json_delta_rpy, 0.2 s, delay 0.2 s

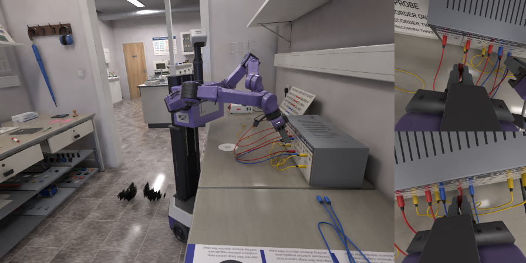R 660 -110 113, 39 25 -88, 54 -84 0, 11. L 527 6 173, 35 22 -91, 53 -85 0, 11. Base. Camera 982 -1089 486, -63 71 -31, 76 65 -6

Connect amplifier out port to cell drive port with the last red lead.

{"right": {"position": {"x": 4.4, "y": 3.9, "z": 0.2}, "grip": 0.00}, "left": {"grip": 0.00}}
